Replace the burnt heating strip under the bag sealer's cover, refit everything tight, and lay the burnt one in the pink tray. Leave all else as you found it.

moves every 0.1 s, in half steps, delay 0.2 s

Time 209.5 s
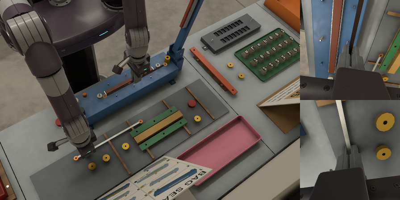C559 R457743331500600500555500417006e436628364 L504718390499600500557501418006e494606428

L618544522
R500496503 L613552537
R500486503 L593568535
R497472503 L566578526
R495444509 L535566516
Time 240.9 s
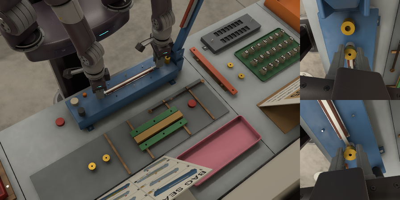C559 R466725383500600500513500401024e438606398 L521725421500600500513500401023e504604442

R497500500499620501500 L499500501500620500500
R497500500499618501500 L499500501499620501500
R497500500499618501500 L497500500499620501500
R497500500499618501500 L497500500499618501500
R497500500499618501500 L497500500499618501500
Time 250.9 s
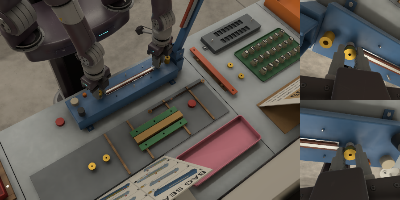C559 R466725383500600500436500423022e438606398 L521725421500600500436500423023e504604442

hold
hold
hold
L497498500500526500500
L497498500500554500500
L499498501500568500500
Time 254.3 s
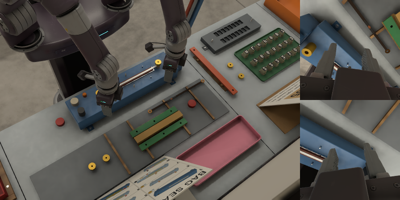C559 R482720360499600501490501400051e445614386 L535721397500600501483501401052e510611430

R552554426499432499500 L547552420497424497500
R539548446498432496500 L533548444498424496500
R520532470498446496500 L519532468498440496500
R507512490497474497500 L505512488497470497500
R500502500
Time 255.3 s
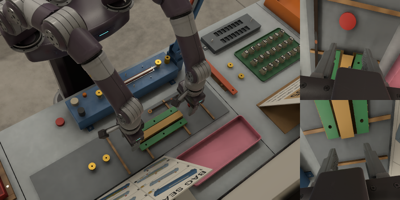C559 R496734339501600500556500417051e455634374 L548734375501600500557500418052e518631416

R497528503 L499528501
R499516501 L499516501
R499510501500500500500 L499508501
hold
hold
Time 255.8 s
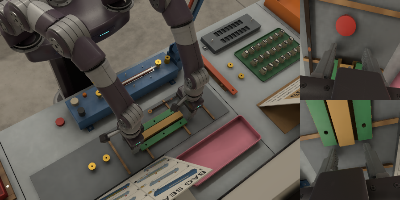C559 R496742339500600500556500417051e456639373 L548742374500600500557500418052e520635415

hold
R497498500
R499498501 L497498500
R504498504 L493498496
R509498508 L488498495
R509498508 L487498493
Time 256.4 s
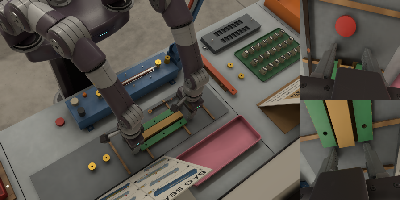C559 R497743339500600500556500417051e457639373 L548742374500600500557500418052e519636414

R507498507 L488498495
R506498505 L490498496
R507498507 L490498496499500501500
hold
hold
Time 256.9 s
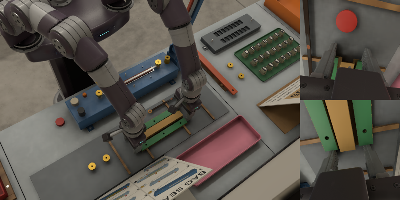C559 R498742340499600500556500417051e457640374 L547742373501600501556500417052e519636414

R507494507 L488494495
R509490508 L487490493
R509480508 L488480492
R509468508 L488470495
R509450508 L488452495
R507434510 L487436496
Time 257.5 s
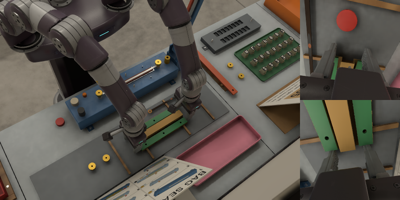C559 R498740340498600499556500417051e457637374 L546740373502600501556500417052e518633414

R499424521 L479424508
R490422537 L470422524
R474442560 L454444547
R463468578 L443470564
R458484587 L438486573
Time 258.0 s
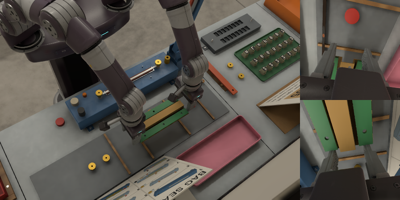C559 R495723344499600499556500417051e451622381 L544723378502600500556499417052e512618422

R457490588 L436492575
R455492587 L436494575
R455492587 L436494575
R455492587 L436496575
R457494585 L438498573
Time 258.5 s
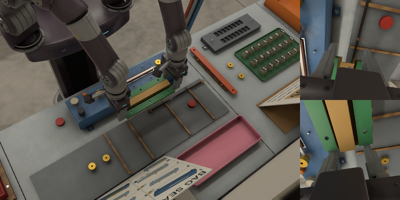C559 R481721366499600499556500417051e443610392 L530720399502600500556499417052e505606434

R463502578 L443504567
R471512566 L451514556
R487520540 L467522530
R502522518 L482524508
R509514508 L489516498
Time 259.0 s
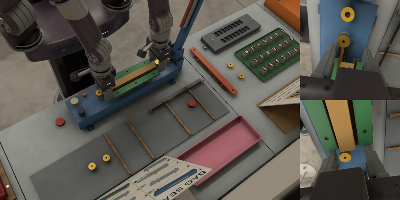C559 R469723384498600499556500417051e439606400 L518723418502600500556499417052e500603441

hold
hold
hold
R513498504 L490500496
R514502502 L491504495
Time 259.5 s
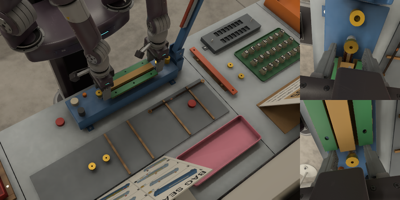C559 R469726385498600500556501417051e441607400 L518726418502600501556500417052e501604440

R513504504 L491506495
R512504505 L490506496497498503500
R512504505 L490508496
R510504504 L490508496
R510504504 L491506495
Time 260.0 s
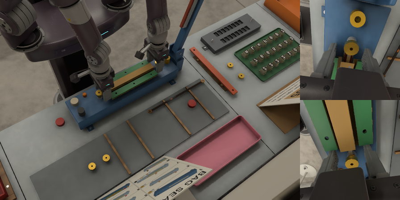C559 R469728385498600500556501417051e442608399 L518727418501600501556500417052e502606439

R512504505501500496500 L491504495
hold
hold
hold
R510498504 L491500495
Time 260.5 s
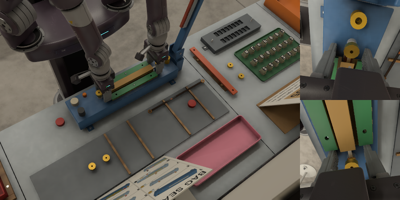C559 R469729385497600499557501418051e443609399 L518729418501600501556500417052e503607438

R509500503 L491502495497498503500
R510500504 L493502496
R509502505 L493502496
R510504504 L493506496
R510504504 L493508496
hold
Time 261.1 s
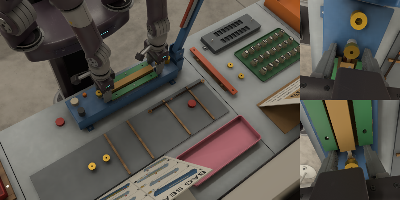C559 R469730385498600499557501418051e443610398 L518729418501600501557500418052e503607438

R510500504 L491506495
hold
R509500503501500496500
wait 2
L493504496
R506498503 L494504497
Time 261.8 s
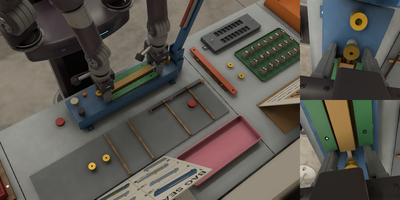C559 R469731385499600499557500418051e444610398 L518730418501600500557500418052e504607437

R507498501
L496504496
R508498500
L497502494
L496502496
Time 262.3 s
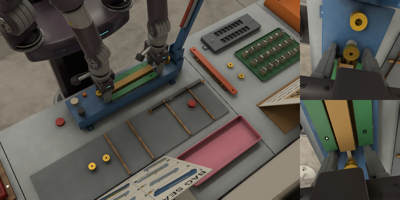C559 R469731385499600499557500418051e444610398 L518730418501600500557500418052e504608437

R506498503 L494498497
R504498504 L493498499
R503498506 L493498502
L492498503
R503498506
hold
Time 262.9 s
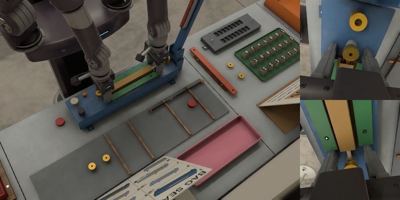C559 R469731385499600499557500418051e443610398 L518731418501600500557499418052e504608437

R504498504 L493498499
R504498501
hold
L494500497
R506498503
hold
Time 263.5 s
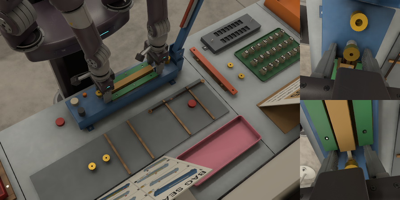C559 R469731385499600499557500418051e443610398 L518731418501600500557499418052e504608437

hold
R504498501 L496498499
R503498500 L499498501
R499498499 L500498503
R496498499 L500498503
R496500499 L500500503
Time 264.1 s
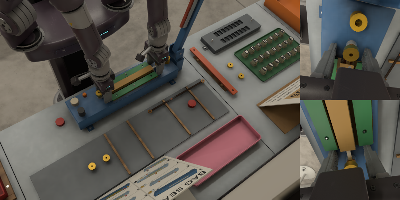C559 R469731384499600500557500418051e443610398 L518731418500600500557500418052e504608437

hold
L499498501
hold
R497498500
R493494499 L502494504
R490488496 L506488508
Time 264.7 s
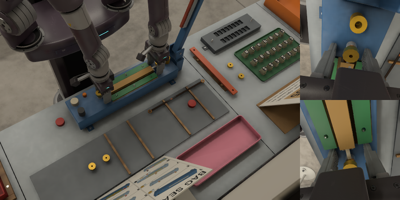C559 R469731384500600500557500418051e443610398 L518731419500600500557500418052e504608437

R491474497 L505474507
R495460493 L504460501
R496450466 L516450482
R495448435500500500489 L534450463
R495470405 L553466443
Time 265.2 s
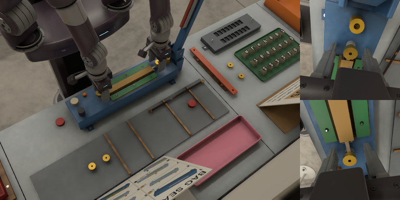C559 R468724382500600500557500418051e437605398 L520724419500600500557500418052e502603442

R494494386 L565486430
R494512377 L571504424
R494520377 L572512422
R493524379 L569516425
R491526380 L568518427499502499500
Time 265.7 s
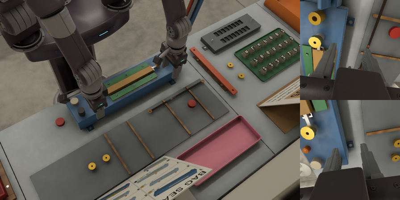C559 R466720354500600501557501418040e435610383 L536719402500600500557500418052e510609434

R493534384497502500500 L565522430
R493542393 L560528435
R493540417 L546526450
R495532444 L533520468
R498516473 L515510487
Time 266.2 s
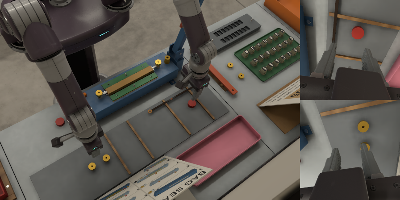C559 R464729324500600501556501417040e436625365 L553725383499600501557501418052e520624422

hold
hold
R499500501
hold
hold
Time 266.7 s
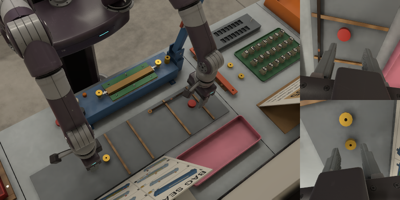C559 R464732319500600500556500417040e436628362 L556727380500600500556500417052e522627421

R500518500500510500500
R499536499500520500500
R499540499500518500500
R499534501500510500500
R499522501
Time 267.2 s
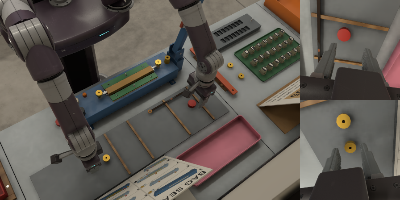C559 R464738318500600500548500412040e437633360 L556727380500600500556500417052e522627421

R499510501499500499460
hold
hold
hold
hold
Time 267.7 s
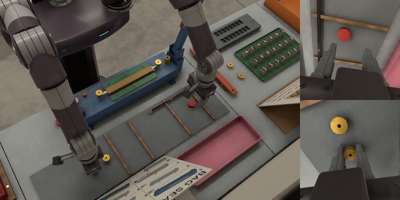C559 R464742318500600500546500411022e438635360 L556727380500600500556500417052e522626421

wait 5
R500484503
R500464503500496500500
R500434503500470500500
R502408510500442500500
R513404539501430501500
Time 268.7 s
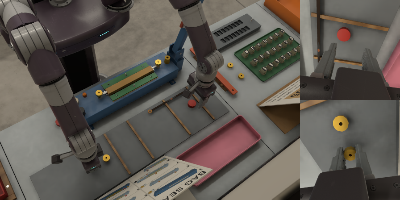C559 R464735318500600499554499416022e437630362 L556728379500600500556500417052e522626421

R528418570501428501500
R539450596501428501500 L499498501
R545480613503428500500
R550494620503426500500
R548496621503426500500
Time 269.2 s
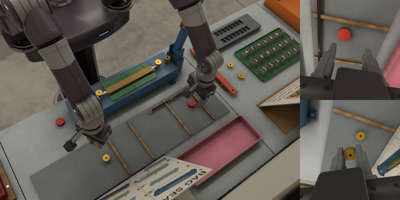C559 R472718337500600499594500467022e438614377 L556727380500600500557500417052e522627421

R548496621503428500500
R548496621503428500500
R550496620501426499500
R550496620501426499500
R548498618503428500500
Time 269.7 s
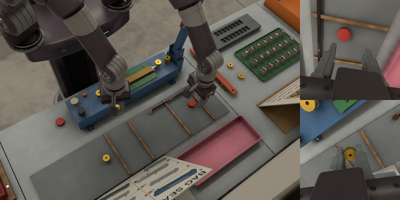C559 R486717369500600499594501534022e445610394 L556727380500600500556500417052e522627421

R545500613503428500500
R535506589503428500500
R522512561503432500500
R511508529501458499500
R502502510501484499500
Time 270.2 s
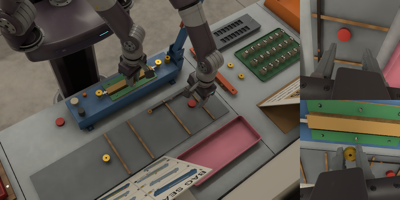C559 R498718394499600500554501584022e451611407 L556727380500600500556500417052e522627421

hold
hold
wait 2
R497500500
R496500499
hold
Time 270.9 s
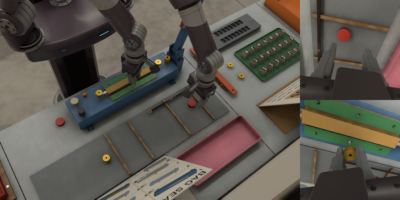C559 R498719396500600500547500588022e452611407 L556727380500600500556500417052e522627421

hold
hold
R499512501
R499526501
R497528500
R497520500
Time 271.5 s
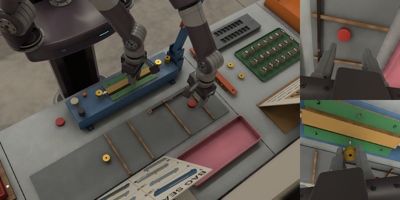C559 R498721396499600500548500588022e453613407 L556727380500600500556500417052e522627421

R497514500
R496510502
R499508501
R499508501
hold
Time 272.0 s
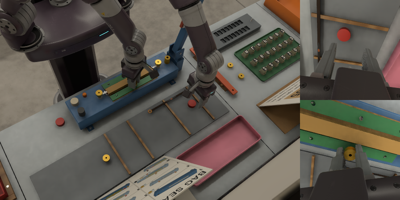C559 R498726396500600500548500588022e455615406 L556727380500600500556500417052e522627421

hold
R497504500499550499500
R497504500499598499500
R497504500500618500500
R497504500500620500500
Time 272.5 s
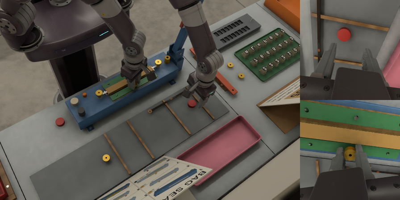C559 R498726396500600500575500566022e455615406 L556727380500600500556500417052e522627421

R497504500500620500500
R497504500500620500500
R497504500499620501500
R497502500499620501500
R497502500500620500500
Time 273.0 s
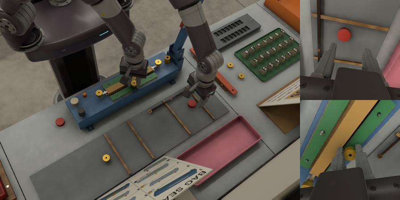C559 R498726396500600500593500462022e455615406 L556727380500600500556500417052e522627421

R497504500500620500500
R497502500499622501500
R497502500500620500500
R497502500500620500500
R497502500500622500500
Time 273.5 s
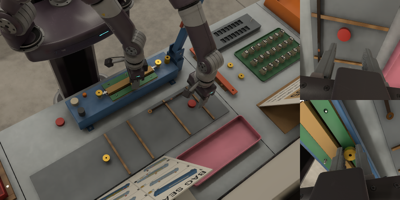C559 R498726395500600500507500400022e455615406 L556727380500600500556500417052e522627421

R496504502500622500500
R496504502500620500500
R496504502500620500500
R496502502499620501500
R496502502499620501500
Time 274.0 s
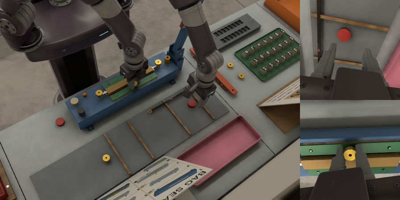C559 R498726395500600500413500450022e455615406 L556727380500600500556500417052e522627421

R496504502500620500500
R497502503500620500500
R499502501500622500500
R499502501500622500500
R499502501500620500500
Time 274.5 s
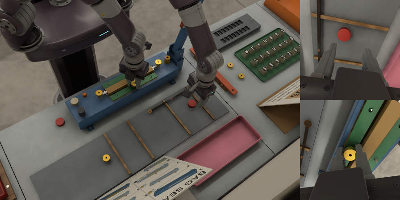C559 R498726395500600500417500555022e455615406 L556727380500600500556500417052e522627421

R499502501500618500500
R499502501500608500500
R499502501500568500500
R499502501500526500500
hold
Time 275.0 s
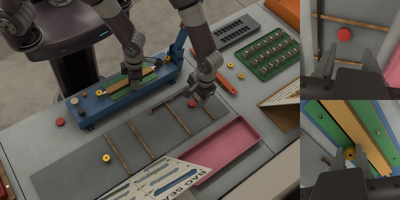C559 R498726395501600500496500600022e455615406 L556727380500600500556500417052e522627421

hold
R499498501
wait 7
R497498500500492500511
R497500500500452500500
R497502500500408500500
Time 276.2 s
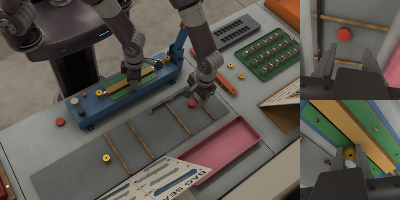C559 R498726395501600500497500600022e455615406 L556727380500600500556500417052e522627421

R499502501500386500500
R497500500500382500500
R496500499500382500500
R496500499500380500500
R497500500500380500500
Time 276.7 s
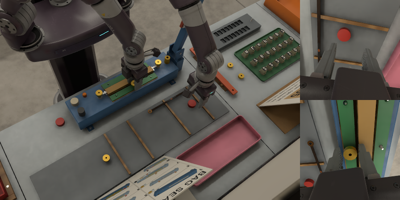C559 R498727396500600500420500560033e455616406 L556727380500600500557500417052e522627421

R497500500500380500500
R497498500500380500500
R496498499500382500500
R497498500500382500500
R499498501500382500500
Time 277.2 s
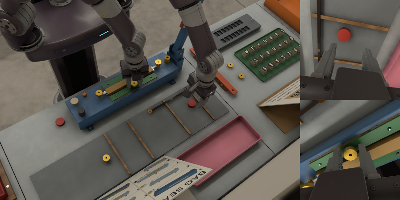C559 R498727396500600500411500454033e455616406 L556728380500600500556500417052e522627421

R499498501500382500500
R497498500500380500500
R497498500500380500500
R497498500500382500500
R497496500500382500500
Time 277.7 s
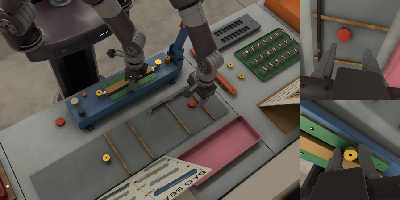C559 R498727395500600500502500400033e455616406 L556727380500600500556500417052e522627421

R497496500500380500500
R499498501500382500500
R499498501500382500500
R497498500500380500500
R497498500500380500500
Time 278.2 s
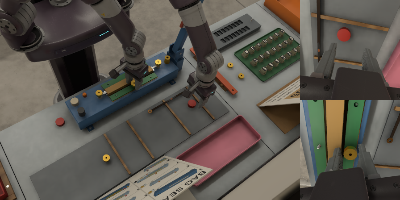C559 R498726396500600500590500457033e455615406 L556727380500600500556500417052e522627421

R497498500501382499500
R497498500501390499466
R497498500500430500500
hold
R497498500
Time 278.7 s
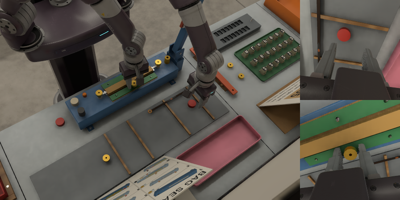C559 R498726395500600500582500557024e455615406 L556727380500600500556500417052e522627421

R497498500500508500500
R497498500500550500500
R497498500500594500500
R497498500500614500500
R497498500500618500500
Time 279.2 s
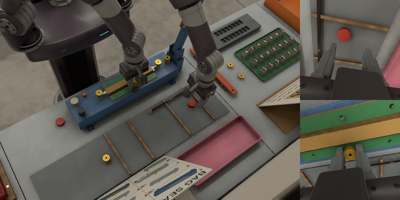C559 R498726395500600500592500539024e455615406 L556727380500600500556500417052e522627421

R497498500499620501500
R497498500499620501500
R497498500500618500500
R497498500500618500500
R497498500500620500500
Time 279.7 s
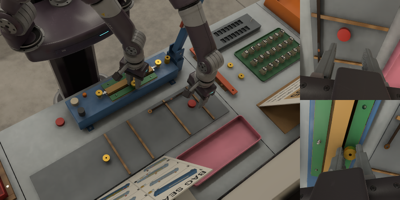C559 R498726395500600500576500435024e455615406 L556727380500600500556500417052e522627421

R497498500500618500500
R497498500500618500500
R497498500499618501500
R497498500499620501500
R497498500499618501500
